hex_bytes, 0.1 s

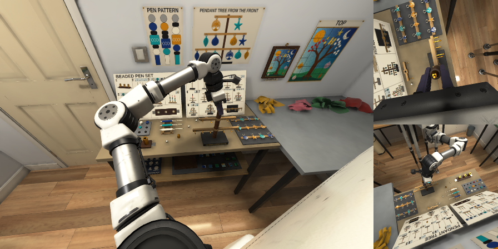R 157 337 488, 34 94 3, 8 0 -100, 22. Base. Camera 541, 0 66 76, 100 0 0

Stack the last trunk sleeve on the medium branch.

8028007FA80A808802AC1800800800
